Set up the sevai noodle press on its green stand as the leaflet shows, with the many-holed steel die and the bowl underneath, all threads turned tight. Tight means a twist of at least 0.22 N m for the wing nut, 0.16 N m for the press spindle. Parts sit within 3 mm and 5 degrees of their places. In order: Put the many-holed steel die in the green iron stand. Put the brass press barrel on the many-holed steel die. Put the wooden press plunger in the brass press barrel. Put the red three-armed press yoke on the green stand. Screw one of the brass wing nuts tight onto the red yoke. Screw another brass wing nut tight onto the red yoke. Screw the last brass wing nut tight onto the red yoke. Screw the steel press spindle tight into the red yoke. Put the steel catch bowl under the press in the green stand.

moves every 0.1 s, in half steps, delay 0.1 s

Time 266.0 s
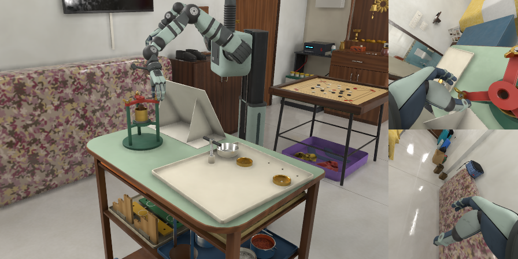C521 R437569792500600500400500494074t513496605i520583605m505583605r492534555e502525844 L458600614499600500454500589052t517493605i520429606m505429605r491467556e496515678

L536500474t495502499
L522500462t495500499
L508500456t495497500
L490500458t496496500
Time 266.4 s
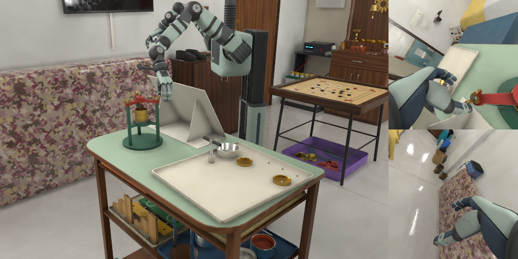C521 R437569792500600500400500494074t513496605i520583605m505583605r492534555e502525844 L464600610500600500454500589058t514500604i520429606m505429605r491467556e498513676

L476500466
L466500482t501495501
L460500496t504495501
L462500514t506496501
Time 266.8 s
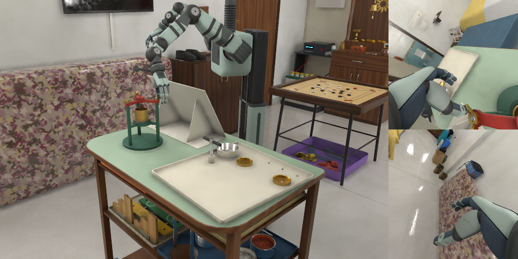C521 R437569792500600500400499494074t513496605i520583605m505583605r492534555e502525844 L460600604500600500454500589056t506497604i520429606m505429605r491467556e495517672

L468500528t507499501
L484500540t507502500
L502500544t505504500
L520500538t503505500
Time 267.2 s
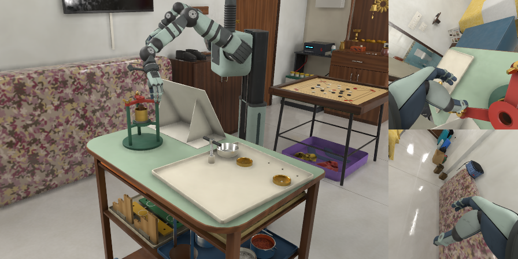C521 R437569792500600500400500494074t513496605i520583605m505583605r492534555e502525844 L454600608499600500454500589049t513490605i520429606m505429605r491467556e493519674

L528498526t500505500
L530498512t498505500
L526500504t496504500
L516500500t495503499
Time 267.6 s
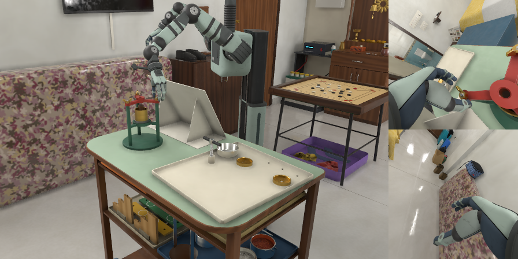C521 R437569792500600500400500494074t513496605i520583605m505583605r492534555e502525844 L458600614499600500454500589054t518495605i520429606m505429605r491467556e496515678

Lt494501499
Lt494500499
Lt495498500
Lt498498500i500501500m501502500
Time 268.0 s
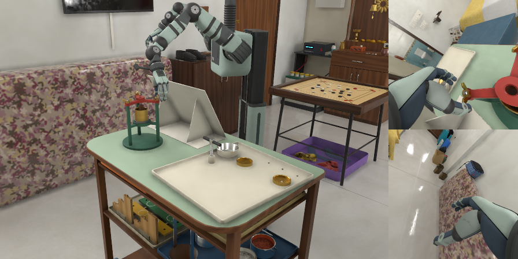C521 R437569792500600500400500494074t513496605i520583605m505583605r492534555e502525844 L459600614500600500454500589058t513499604i520429606m505429605r491467556e496514678

L500500500t501498501i500504500m501505500
L496500504i500508500m500508500
L492500506i500510500m500510500
L492500504t501500500i500511500m500511500
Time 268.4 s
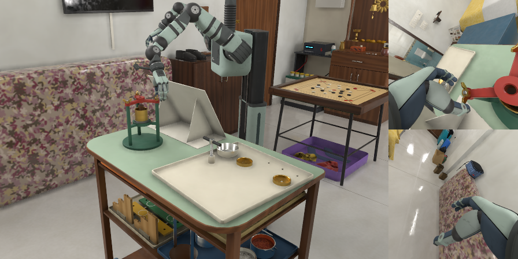C521 R437569792500600500400500494074t513496605i520583605m505583605r492534555e502525844 L459600614499600500454500589052t511498604i520433606m506433605r491467556e496514678

L494500504t501497500i500501500m500501500
L496500502t501490500i500501499m500501499r500499498
L496498502t500498500i500504500m500503500r500499500
L496498502t500498500i500505500
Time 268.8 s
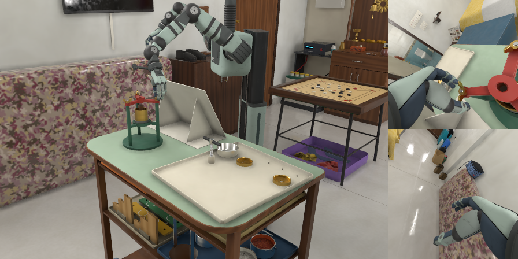C521 R437569792500600500400500494074t513496605i520583605m505583605r492534555e502525844 L457600616500600500454500589042t513494605i520439605m505440605r491466555e495515679

L498500504t500497500r500500501
L500500502500502500500t500492500
L502500502500516500500t500489500
L502500500500532500500t500489500
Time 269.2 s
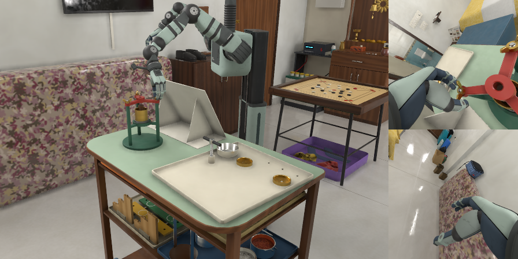C521 R437569792500600500400500494074t513496605i520583605m505583605r492534555e502525844 L456600616500600500454500589033t513489605i520443606m505444605r491466556e495516679

L502498498502554500500t500497499i500503499m500503499
L502498496502570500500t500493498i500507498m500506498r500500498
L502500496500586502500t500497499i500507499m500505499e528468506
L502500498500596502500t500496499r500500497
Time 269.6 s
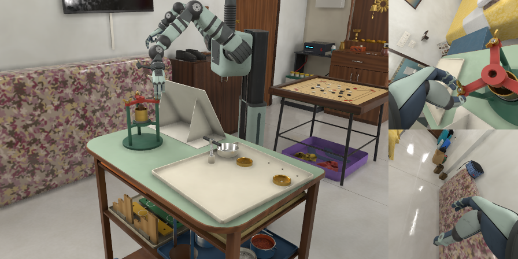C521 R437569792500600500400500494074t513496605i520583605m505583605r492534555e502525844 L456600616500600500487500599022t513480604i520444605m505447605r491466555e499511681

L502498498502602502500t500497500i500505500m500502500
L500498498502602502500t500499500r500500498
L500500498502602502500t500498500i499506499m500503500r500500498
L498498500500600502500m500502500r500500498
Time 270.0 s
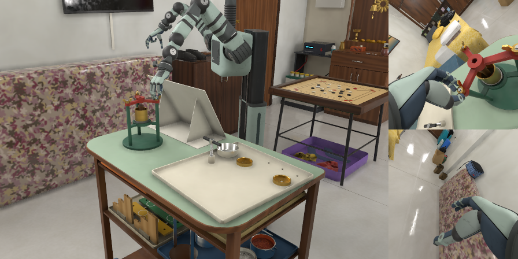C521 R437569792500600500400500494074t513496605i520583605m505583605r492534555e502525844 L456600615500600501555499584016t514477604i520446606m505450604r491466552e506504675

L498498502500586502500t499499500m500501500r500499498
L500498502500570502500i500505499
L500498504502558502500t497499500i501504499
L500498504502550500500t497498500i501499499m500494501r500500501
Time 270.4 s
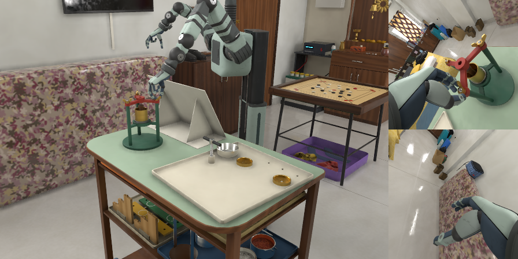C521 R437569792500600500400500494074t513496605i520583605m505583605r492534555e502525844 L456600615500600500593500538017t516478604i519447606m505452604r491465550e513503659

L500498504500546500500t497498500m500493501r500501502
L502498504500544500500
L500496506500534502500t495499500r500501502
L500498506500522500500
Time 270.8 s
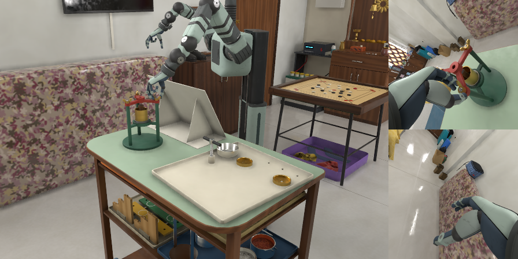C521 R437569792500600500400500494074t513496605i520583605m505583605r492534555e502525844 L456600614500600501600500506021t519478605i519444605m505446605r491466551e515505650

L500498506500518500500i501501500r500500502
L502496506500516500500
L502496506502516500500
L502498506502516500500
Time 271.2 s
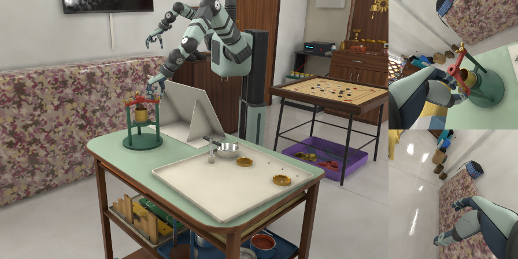C521 R437569792500600500400500494074t513496605i520583605m505583605r492534555e502525844 L456600614500600500600500492021t520479605i518444606m505445605r491466553e515507647

L500498506500518500500
L502496506500518500500
L502496506500516500500
L502498502500500500500
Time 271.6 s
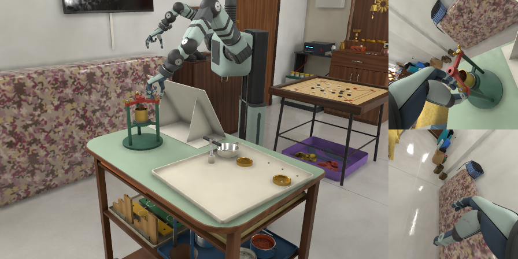C521 R437569792500600500400500494074t513496605i520583605m505583605r492534555e502525844 L455600614500600500598500482021t521479605i518444606m505445605r491466554e516508644

hold
hold
hold
hold
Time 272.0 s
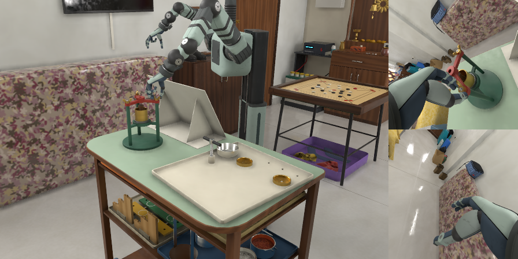C521 R437569792500600500400500494074t513496605i520583605m505583605r492534555e502525844 L455600614500600500598500483021t521479605i518444606m505445605r491466554e516508644

L502496508500478500500
L502494512500454500500t493500500i501500500m500499500
L504492514500444500500t493502500i501497500m500496500r500500501
L504488512500446500500t496504500i501494500m500493500r500500502
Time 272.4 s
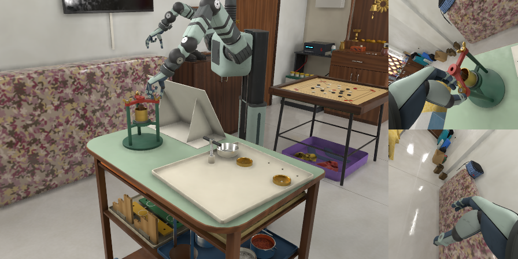C521 R437569792500600500400500494074t513496605i520583605m505583605r492534555e502525844 L455600615500600500600500503022t516479605i519444606m505445605r491466554e515506649

L504466506500464500500i501494499
L512444494498484500500
L542446464498490500500
L572466436500486500500
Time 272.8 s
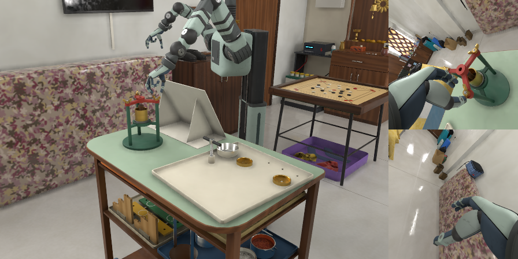C521 R437570792500600500400500494074t513496605i520583605m505583605r492534555e502525844 L457592615500600500597500525032t513483605i520438605m506438605r491466556e517500658

L590494420502482500500
L594514418500482500500
L594528418500482500500
L592534420500482500500
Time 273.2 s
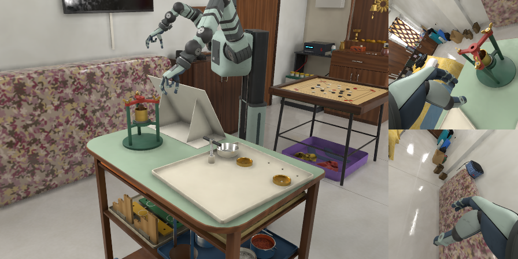C521 R437569792500600500400500494074t513496605i520583605m505583605r492534555e502525844 L475592599500600500593500536032t513483605i520437605m506438605r491466556e526498651

L592538422500482500500
L590542424500482500500
L588546424500482500500
L586552426500482500500
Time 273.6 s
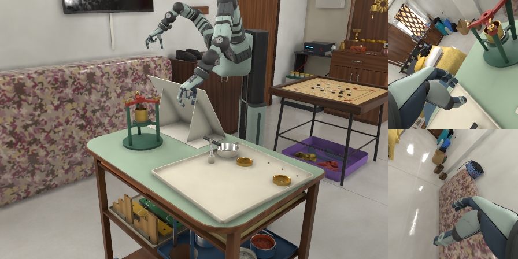C521 R437569792500600500400500494074t513496605i520583605m505583605r492534555e502525844 L494600583500600501588500548032t513483605i520437605m506438605r491466556e534502639

L582556430498482500500
L576560436498484500500
L564558448500488500500
L548556460500490500500
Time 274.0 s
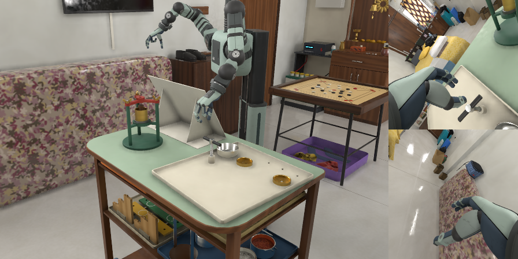C521 R437569792500600500400500494074t513496605i520583605m505583605r492534555e502525844 L510612569500600500581500558032t513483605i520437605m506438605r491466556e540511627

L530548476
L516538490498496500500
L506524498
L502512502
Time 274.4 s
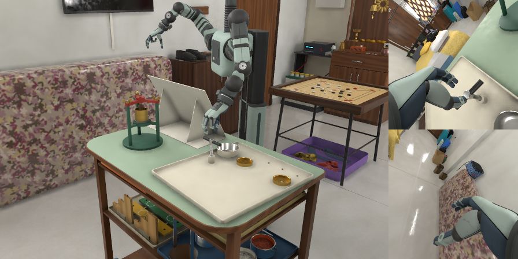C521 R437569792500600500400500494074t513496605i520583605m505583605r492534555e502525844 L516622564500600500579500561032t513483605i520437605m506438605r491466556e543519619

L500504502
L500502502
hold
hold
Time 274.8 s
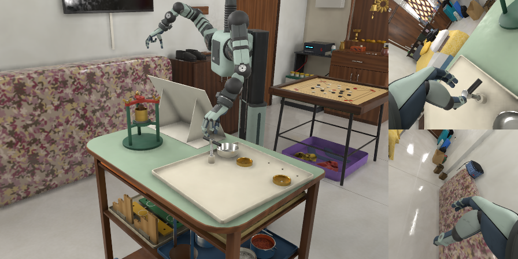C521 R437569792500600500400500494074t513496605i520583605m505583605r492534555e502525844 L516624564500600500579500561032t513483605i520437605m506438605r491466556e543521618

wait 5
L502496504
hold
hold
hold
L504516506
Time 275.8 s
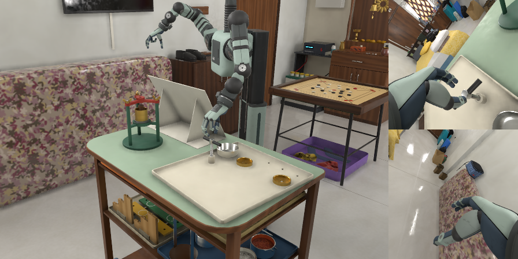C521 R437569792500600500400500494074t513496605i520583605m505583605r492534555e502525844 L516623564500600500579500561032t513483605i520437605m506438605r491466556e543521619

L506532508500498500500
L506536506
L504528504
L502516502
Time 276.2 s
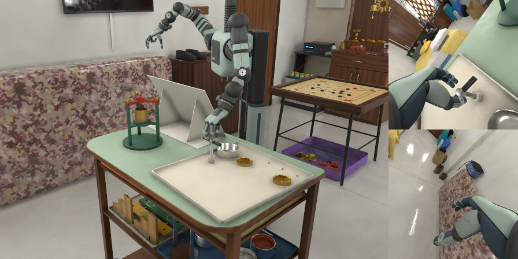C521 R437569792500600500400500494074t513496605i520583605m505583605r492534555e502525844 L516628565500600500578500562032t513483605i520437605m506438605r491466556e543524617

L502506502
hold
hold
Lt500496500i500501501m500502500
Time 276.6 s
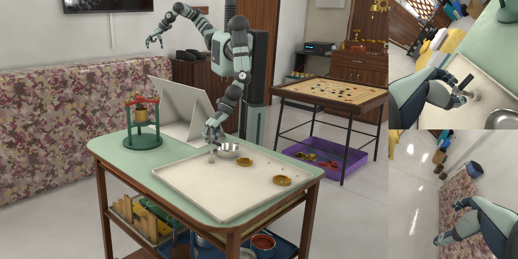C521 R437569792500600500400500494074t513496605i520583605m505583605r492534555e502525844 L517631565500600500578500562032t513483605i520437605m506438605r491466556e544525616

Lt500492500i500504501m500505500
Li500504500
Lt500494500i500506500m500505500
Lt500495500i500506500m500505500
Lt499495500i500505500m500505500
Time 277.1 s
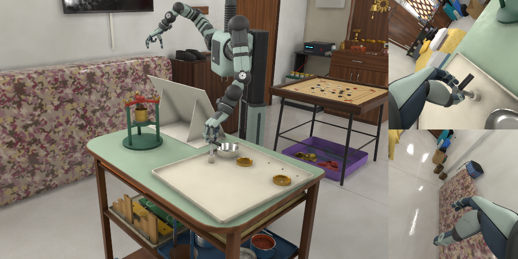C521 R437569792500600500400500494074t513496605i520583605m505583605r492534555e502525844 L517631565500600500578500562020t513475605i520442605m505443605r491466556e544525616

Li500506500m500501500
Lt500500499i500506500
Lt500500499i500506500m500500499
Lt500491498i500502499m500504499
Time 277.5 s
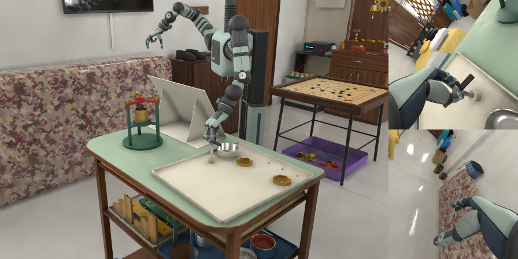C521 R437569792500600500400500494074t513496605i520583605m505583605r492534555e502525844 L517631565500600500578500562015t513474605i520448606m506445606r491466556e544525616

Lt502481494i499505497m499508497r500500498
Lt502479493i499506497m499508497
Lm499509496r500500497
Li498508497m500510496
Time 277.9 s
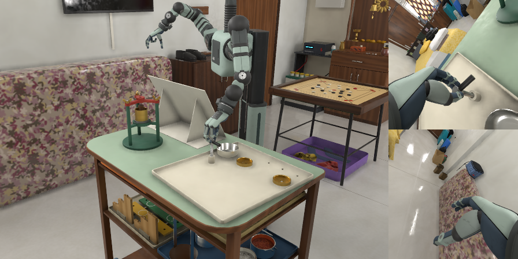C521 R437569792500600500400500494074t513496605i520583605m505583605r492534555e502525844 L517631565500600500578500562012t513471605i520449605m505445605r491466554e544525616

Lr500500498
Lr500500498
hold
L502492502t502483494i499507498r500500498
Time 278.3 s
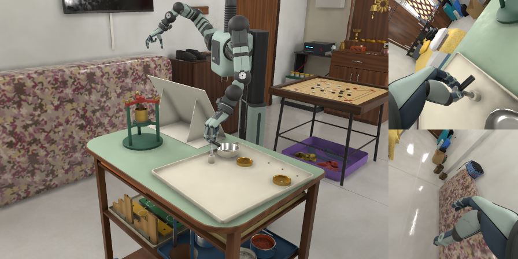C521 R437569792500600500400500494074t513496605i520583605m505583605r492534555e502525844 L517631565500600500578500562011t513471605i519449605m505445605r491466551e544525616

L502462502
L500426502r500499498
L490394510t502482493i499508497r500499498
L478382520500498500500r500499498e466426564
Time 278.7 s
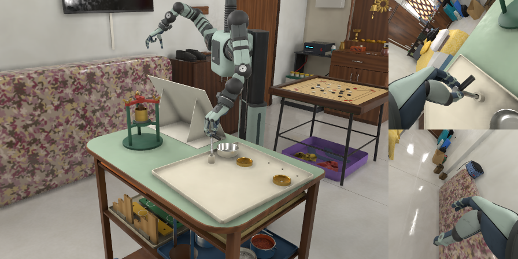C521 R437569791500600500400500494074t513496605i520583605m505583605r492534555e502525844 L516622565500600500578500562011t513471605i520449605m505445605r491465549e543520619

L458384534500496500500t502480493i499509497m499511496r500499498e452428578
L440398546500494500500t502478491i498509497m499512495
L424410554500492500500t502477490i498510496m500513494
L418418558500492500500
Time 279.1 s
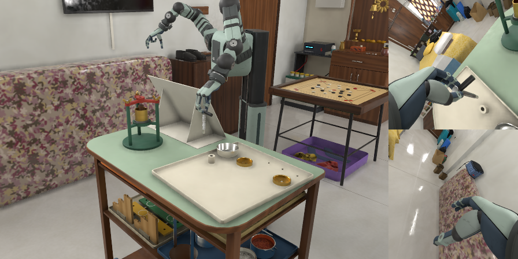C521 R437569792500600500400500494074t513496605i520583605m505583605r492534555e502525844 L506599573500600500576500565011t513471605i520449605m505445605r491464547e535505634

L414426562502492500500
L412434564502490498500
L410440566500490498500
L406446568500490500500
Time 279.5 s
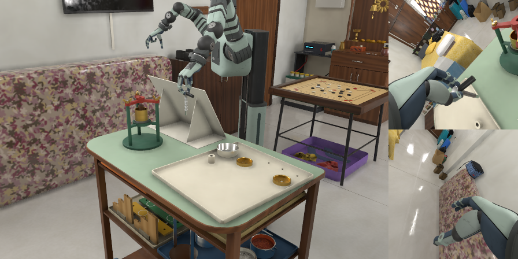C521 R437569792500600500400500494074t513496605i520583605m505583605r492534555e502525844 L487584585500600500572500570011t512471604i520450605m506445605r491464547e527497653

L404448568500490500500
L404452566500490500500
L404456566500492500500
L402462568500492500500
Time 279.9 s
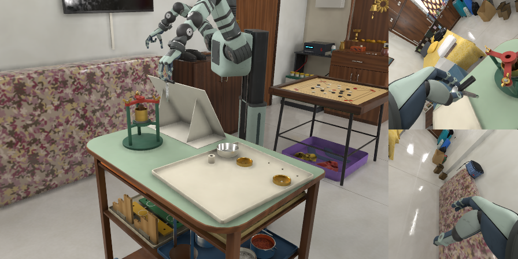C521 R437569792500600500400500494074t513496605i520583605m505583605r492534555e502525844 L467574599500600500567500575011t512471604i520450605m506445605r491464547e520495670

L402468568500490500500
L404476566500490500500
L416488558500492500500
L432502546500494500500t504478491i498509497m498514494
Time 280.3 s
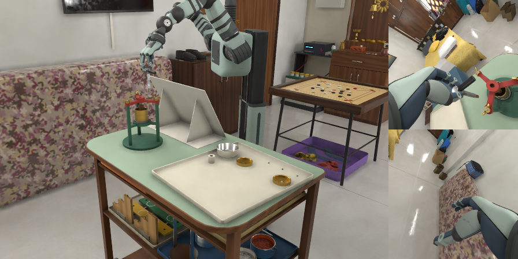C521 R437569792500600500400500494074t513496605i520583605m505583605r492534555e502525844 L446568613500600500562500579011t512471604i520450605m506445605r491464547e513499680

L456516530500496502500
L476524516500496502500
L492522506
L500514500
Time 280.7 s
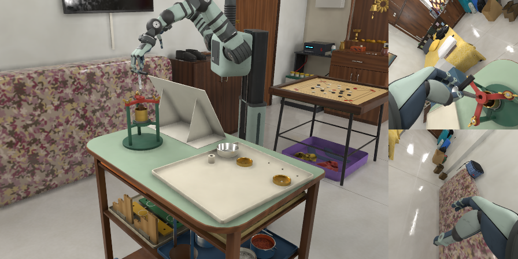C521 R437569792500600500400500494074t513496605i520583605m505583605r492534555e502525844 L437572620500600500559500581011t513471605i519449605m504446605r491464547e508503683

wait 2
L504498498
hold
Lt501478491i499510496
hold
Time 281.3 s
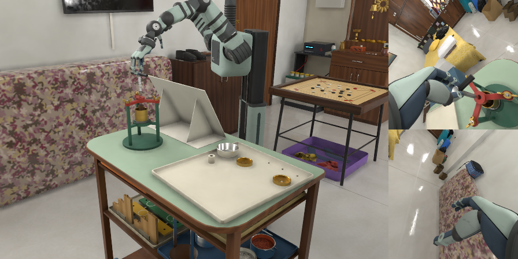C521 R437569792500600500400500494074t513496605i520583605m505583605r492534555e502525844 L437573619500600500559500581011t514471605i519449605m504446605r491464547e507503683

L504498498
L504498496
hold
L504500498
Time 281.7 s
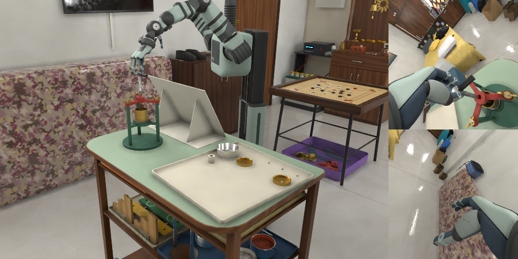C521 R437569792500600500400500494074t513496605i520583605m505583605r492534555e502525844 L437573619500600500559500581010t513471605i520450605m504446605r491464547e507503683

hold
hold
hold
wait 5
L502504500498500500500
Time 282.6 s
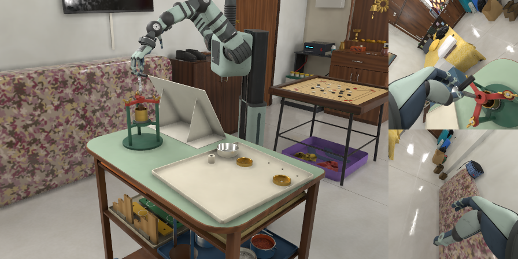C521 R437569792500600500400500494074t513496605i520583605m505583605r492534555e502525844 L437574619500600500559500581010t513471605i520450605m504446605r491464547e507503683

L502508500498500502500
L502510502498500502500
L502510500498500502500
L502508500
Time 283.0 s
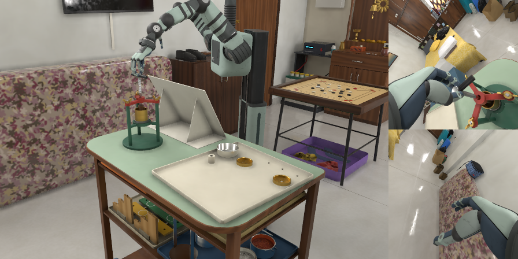C521 R437569792500600500400500494074t513496605i520583605m505583605r492534555e502525844 L437575619499600499559501581010t513471605i520450605m504446605r491464547e506504683

L504508500
L504506500t501478491i498509497m500514493
L504506498
L502506498
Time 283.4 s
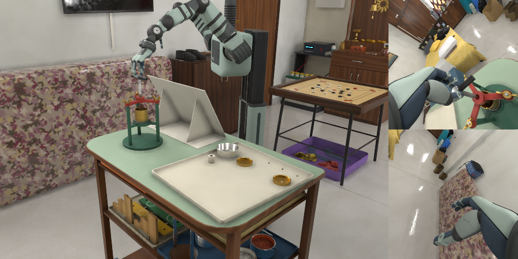C521 R437569792500600500400500494074t513496605i520583605m505583605r492534555e502525844 L437577620499600498559502581011t513471605i520450605m505446605r491464547e506504684

L502508498
L502510498
L504510498
L504510500
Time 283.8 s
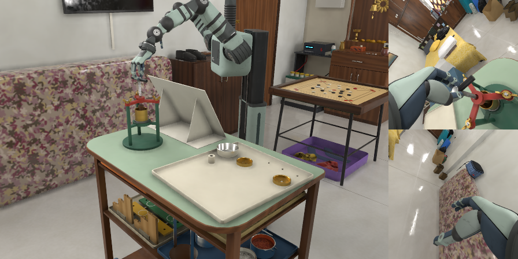C521 R437569792500600500400500494074t513496605i520583605m505583605r492534555e502525844 L437579619499600498559502581011t513471605i520450605m505446605r491464547e505505683

L504508500
L504506500e498500492
L502506498e500498486
L504506496e500498486
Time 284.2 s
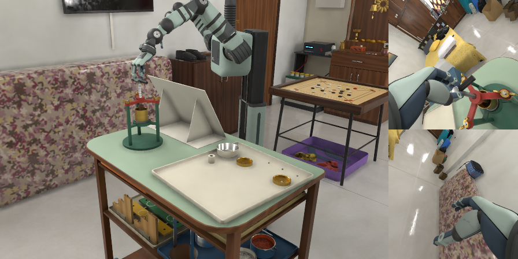C521 R437569792500600500400500494074t513496605i520583605m505583605r492534555e502525844 L437581620499600498559502581011t513471605i520450605m505447605r491464547e504505683

L504508496e500502488
L502500496e496504502
hold
hold
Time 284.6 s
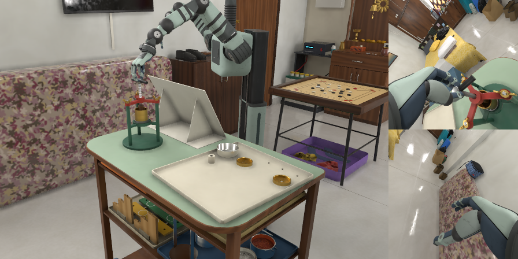C521 R437569792500600500400500494074t513496605i520583605m505583605r492534555e502525844 L437581620499600498559502581010t513472605i520450605m505447605r491464547e505505682

L504500496
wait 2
L504482494
L506464494
L506454494
